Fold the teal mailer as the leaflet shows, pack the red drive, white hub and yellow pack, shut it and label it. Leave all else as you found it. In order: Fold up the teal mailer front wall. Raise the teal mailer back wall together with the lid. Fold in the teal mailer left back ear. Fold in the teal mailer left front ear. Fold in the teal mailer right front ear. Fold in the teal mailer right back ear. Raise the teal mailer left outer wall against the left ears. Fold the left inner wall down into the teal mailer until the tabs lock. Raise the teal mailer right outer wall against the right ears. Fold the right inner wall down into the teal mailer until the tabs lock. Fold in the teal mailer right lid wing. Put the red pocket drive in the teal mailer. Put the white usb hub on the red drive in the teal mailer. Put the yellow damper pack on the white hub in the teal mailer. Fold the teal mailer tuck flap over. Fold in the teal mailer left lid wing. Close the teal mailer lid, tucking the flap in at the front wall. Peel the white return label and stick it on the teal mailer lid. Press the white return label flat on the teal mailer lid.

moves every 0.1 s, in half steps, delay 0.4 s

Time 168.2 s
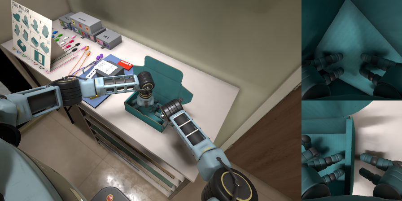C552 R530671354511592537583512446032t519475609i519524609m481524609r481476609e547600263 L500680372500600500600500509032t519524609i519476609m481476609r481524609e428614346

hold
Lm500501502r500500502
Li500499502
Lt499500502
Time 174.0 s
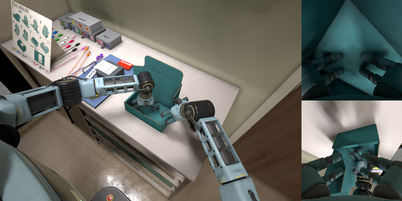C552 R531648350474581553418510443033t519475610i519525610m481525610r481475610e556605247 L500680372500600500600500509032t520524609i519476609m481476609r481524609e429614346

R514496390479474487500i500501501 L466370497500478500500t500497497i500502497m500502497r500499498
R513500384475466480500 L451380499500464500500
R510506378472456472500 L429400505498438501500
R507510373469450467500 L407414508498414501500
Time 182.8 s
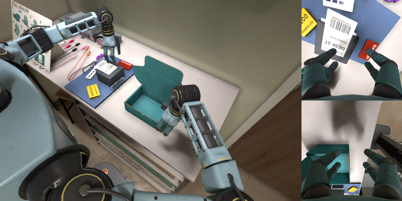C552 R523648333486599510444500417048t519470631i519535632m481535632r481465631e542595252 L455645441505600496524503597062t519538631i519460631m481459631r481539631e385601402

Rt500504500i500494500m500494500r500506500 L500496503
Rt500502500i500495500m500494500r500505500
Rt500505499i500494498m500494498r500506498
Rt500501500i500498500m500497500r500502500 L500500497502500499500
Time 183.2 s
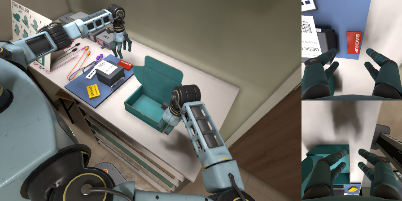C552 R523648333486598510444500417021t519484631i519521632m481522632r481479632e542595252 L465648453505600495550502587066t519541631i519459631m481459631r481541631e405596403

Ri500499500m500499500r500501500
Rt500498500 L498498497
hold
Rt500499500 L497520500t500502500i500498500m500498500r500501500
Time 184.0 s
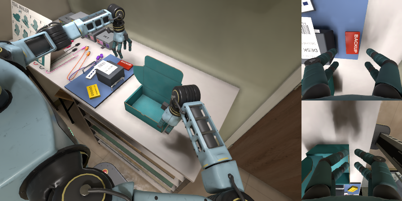C552 R523648333486598510444500417011t519486631i519514631m481514631r481486631e542595252 L464648454506600496551500586066t519541631i519459631m481459631r481542631e405596403

L498578497
L496548498
L498524497
hold
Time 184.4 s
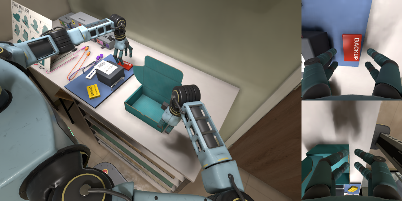C552 R523648333486598510444500417012t519486631i519514631m481514631r481486631e542595252 L465662454506600496551501586070t519543631i519457631m481457631r481542631e408600401

hold
Lt500495500i500505500m500505500r500496500
hold
L498500497t500495500r500496500
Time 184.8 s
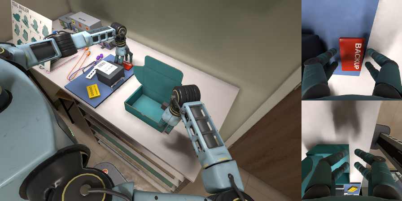C552 R523648333486598510444500417012t519486631i519514631m481514631r481486631e542595252 L465671454506600496550500587070t519543631i519457631m481457631r481542631e411603399

Lt500495500i500505500m500505500r500495500
Lt500495500i500505500m500505500r500495500
Lt500495500i500505500m500505500r500495500
Lt500495500i500505500m500505500r500495500
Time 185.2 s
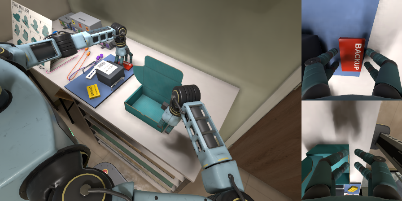C552 R523648333486598510444500417012t519486631i519514631m481514631r481486631e542595252 L465671454506600497550500587062t519539631i519460631m481460631r481540631e411603399

Lt499500500i500505500m500505500r500495500
Lt500499500i500501500m500501500r500499500
Lt500495499i500507499m500507499r500493499
Lt500490499i500513498m500513498r500487498
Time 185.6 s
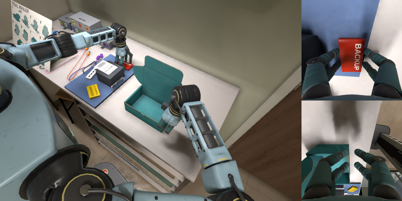C552 R523648333486598510444500417012t519486631i519514631m481514631r481486631e542595252 L465671454507600497550500587053t519534631i519465631m481465631r481535631e411603399

Lt500487497i500518496m500518496r500482496
Lt500488498
hold
hold
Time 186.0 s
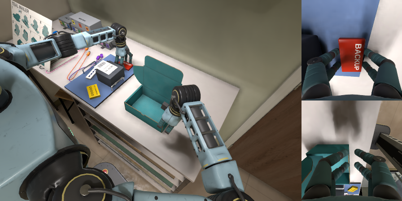C552 R523648333486598510444500417012t519486631i519514631m481514631r481486631e542595252 L465671454506600497550500587051t519533631i519466631m481466631r481533631e411603399

hold
hold
hold
L496496495
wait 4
L498486497
L498470497
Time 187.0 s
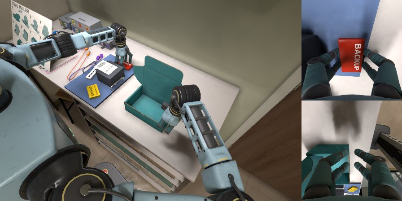C552 R523648333486598510444500417012t519486631i519514631m481514631r481486631e542595252 L465671454506600497550500587050t519532631i519466631m481466631r481533631e411603399

L498442497
L499414496
L498386494
L499372486500494500500
L497388452498476501500
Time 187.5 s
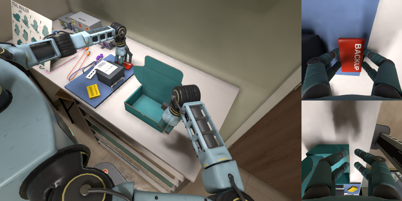C552 R523648333486598510444500417012t519486631i519514631m481514631r481486631e542595252 L464670454506600497550500587050t519532631i519466631m481466631r481533631e410603399

L495416412498452501500
L483454363498430501500
L475478327497416500500
L470496301497406500500
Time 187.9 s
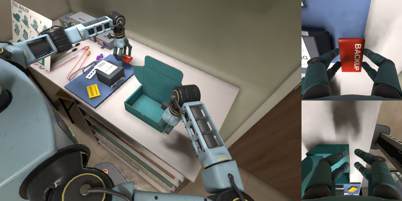C552 R523648333486598510444500417012t519486631i519514631m481514631r481486631e542595252 L465654454507600497549499587050t519532631i519466631m481466631r481533631e405598402

L478502292497404500500
L501506306497406500500
L529508330496414501500
L570510359494424499500e580534488
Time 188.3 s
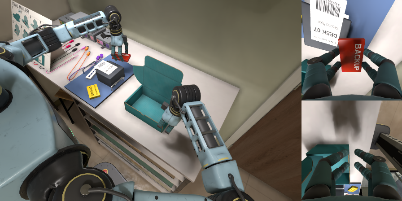C552 R523648333485598510444500417012t519486631i519514631m481514631r481486631e542595252 L463643436507600500519498598050t519532631i519466631m481466631r481533631e391601403

L608514380494434499500e620522488
L638520391497442500500e652512480
L652526393499450498500e664510463
L647530399499462498500
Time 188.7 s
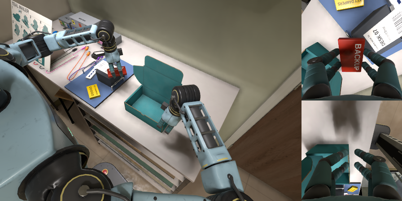C552 R522648333486598510444500417012t519486631i519514631m481514631r481486631e542595252 L462644405507600504467498595050t519532631i519466631m481466631r481533631e384606400

L633534407500476497500
L612540420500488497500
L593550434500494497500
L567564453
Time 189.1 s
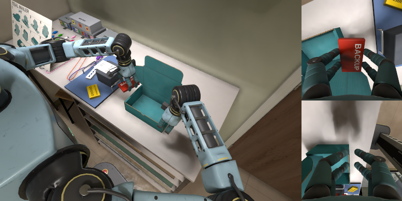C552 R523648333486599510444500417012t519486631i519514631m481514631r481486631e542595252 L482647387505600505437499578050t519532631i519466631m481466631r481533631e405610397

L543578468
L523588483
L510588490e505534469
L502572496e499530476
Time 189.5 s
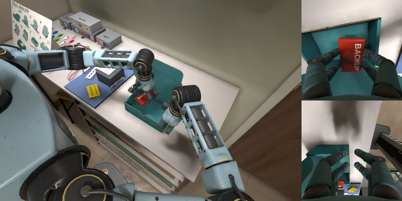C552 R523648333486598510444500417012t519486631i519514631m481514631r481486631e542595252 L502653374504600505429499570050t519532631i519466631m481466631r481533631e425611388

L499550498t500492499i500513498m500513498r500488498
L497528500t500497500i500505500m500505500r500496500
L497516500t500501500i500499500m500499500r500501500
Lt500503500i500497500m500497500r500503500
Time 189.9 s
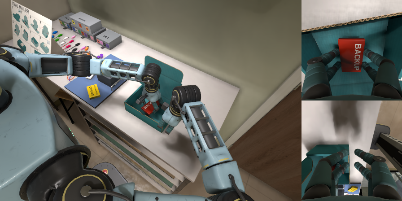C552 R523648333486598510444500417012t519486631i519514631m481514631r481486631e542595252 L508667370504600505428499570050t519532631i519466631m481466631r481533631e430614382

Lt500505500i500495500m500495500r500505500
L497500500t500510500i500491500m500491500r500510500
Lt500508500i500493500m500493500r500508500
Lt500505500i500496500m500496500r500505500
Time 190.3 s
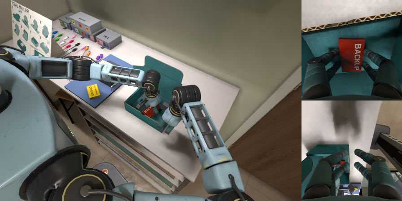C552 R523648333486598510444500417012t519486631i519514631m481514631r481486631e542595252 L508673369505600505428500570052t519533631i519465631m481465631r481534631e430617380

Lt500501500
hold
hold
hold
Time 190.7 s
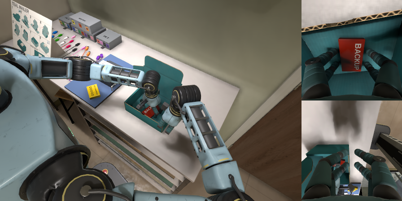C552 R523648333486598510444500417012t519486631i519514631m481514631r481486631e542595252 L508674369505600505428500570067t519542631i519458631m481458631r481541631e430617379

hold
L497500502
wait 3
L497466500
L497434500
L496406501
L488402504
L461404519
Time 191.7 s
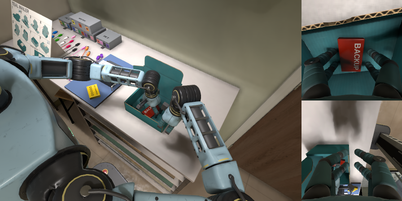C552 R523648333486598510444500417012t519486631i519514631m481514631r481486631e542595252 L508674370505600505428500570069t519543631i519457631m481458631r481542631e429617380

L427414539t500506500i500494500m500494500r500506500
L389430565t500518500i500482500m500482500r500518500
L359450585i500482500m500482500r500518500
L336466601
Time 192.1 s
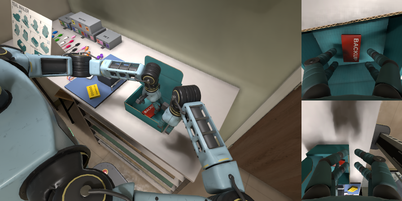C552 R523648333486598510444500417012t519486631i519514631m481514631r481486631e542595252 L508662370506600505428500570069t519543631i519457631m481458631r481542631e430614382

L326476608
L326484608500504503500
L334488605500510503500t500501500
L342492602500524500500
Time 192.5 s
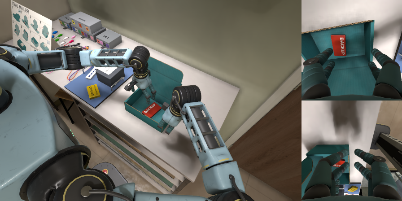C552 R523648333485598510444500417012t519486631i519514631m481514631r481486631e542595252 L494650378506600505428501570095t519557631i519445632m481445632r481555632e417612392

L348492600503538498500
L352494599504558495500
L355494597504576492500
L360494596504594489500
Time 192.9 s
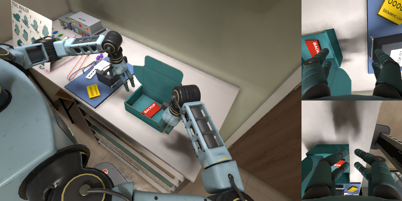C552 R523648333486598510444500417012t519486631i519514631m481514631r481486631e542595252 L467646396507600505430501571105t519561631i519439631m481439631r481561631e389609399

L364494595505608486500
L370494596505620484500
L380494591505622484500
L416494565505590486500
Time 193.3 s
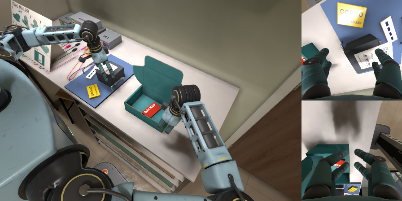C552 R522648333486598510444500417012t519486631i519514631m481514631r481486631e542595252 L443646412511599503452502588106t519561631i519439631m481439631r481561631e361596397

L453496534504552492500
hold
hold
hold
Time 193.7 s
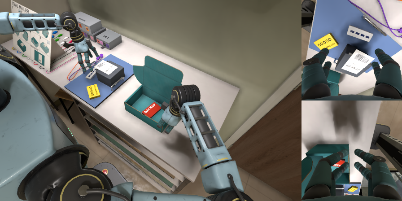C552 R522648333486598510444500417012t519486631i519514631m481514631r481486631e542595252 L422645427519598495513502599106t519561631i519439631m481439631r481561631e347579390

hold
L508530497t500501500i500498500m500498500r500502500
L513562498501502502500
L520588497
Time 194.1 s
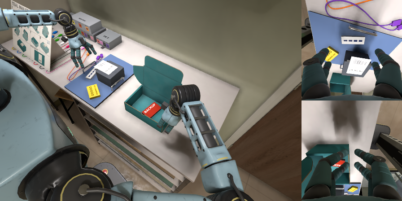C552 R522648333486599510444500417012t519486631i519514631m481514631r481486631e542595252 L416645432522597492535500594106t519561631i519439631m481439631r481561631e345576389

L522594496
L520592493
L517584490
L513568491
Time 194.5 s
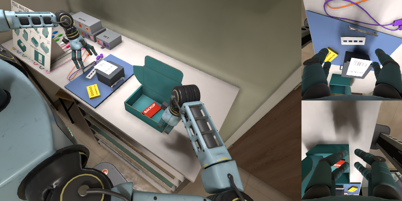C552 R522648333486599510444500417012t519486631i519514631m481514631r481486631e542595252 L417649432521597492535500594108t519562631i519438631m481438631r481562631e346578390

L511552492
L506532495
hold
hold
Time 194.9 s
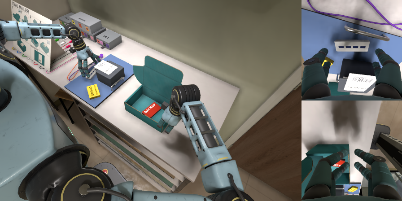C552 R522648333486599510444500417012t519486631i519514631m481514631r481486631e542595252 L420664432521598492536500593109t519562631i519437631m481437631r481563631e350587392

Lt500494500i500505500m500505500r500495500
Lt500488500i500511500m500511500r500489500
Li500511500m500511500r500489500
Lt500499500i500502500m500502500r500498500
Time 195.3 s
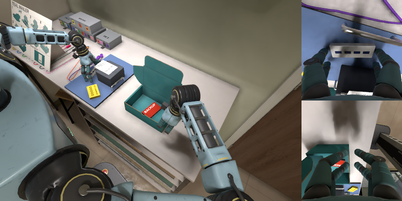C552 R522648333486599510444500417012t519486631i519514631m481514631r481486631e542595252 L422671431521598492536500593109t519562631i519437631m481437631r481563631e352591393

L500498497t500497501i500508502m500506501r500494501
Lt500492502i500515503m500512502r500488502
Lt500488502i500518503m500516502r500484502
Lt500487501i500518501m500515501r500485501
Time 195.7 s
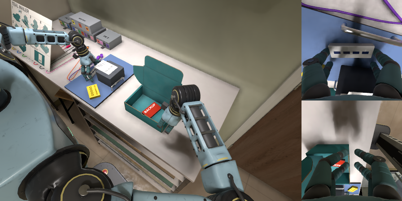C552 R522648333486599510444500417012t519486631i519514631m481514631r481486631e542595252 L422671431521598492536500593094t519554631i519444631m481445632r481555632e352591393

Lt500487501i500519501m500510500r500490500
L499500498
hold
Lt500491500i500516501m500497499r500503499
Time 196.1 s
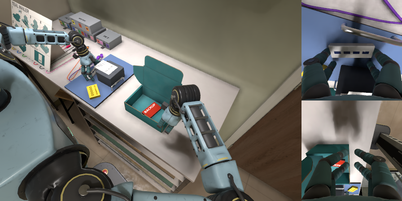C552 R522648333486598510444500417012t519486631i519514631m481514631r481486631e542595252 L422671431521598492536500593092t519554632i519445632m481455633r481545633e352591393

Lt500498500i500505500m500486499r500514499
Lt500501500i500501500m500481498r500519498
hold
Lt500497500i500505501m500494499r500506499
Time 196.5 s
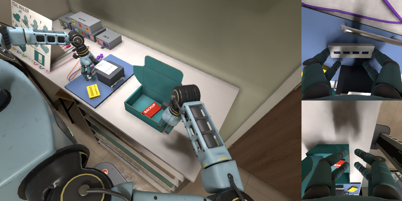C552 R522648333486598510444500417012t519486631i519514631m481514631r481486631e542595252 L422671431521598492536500593091t519552632i519445632m481464633r481536633e352591393

L500498497t500492501i500511502m500506501r500494501
L502498496t500487501i500518502m500515501r500485501
Lt500487501i500520502m500516501r500484501
L502498496t500486501i500522501m500513500r500487500
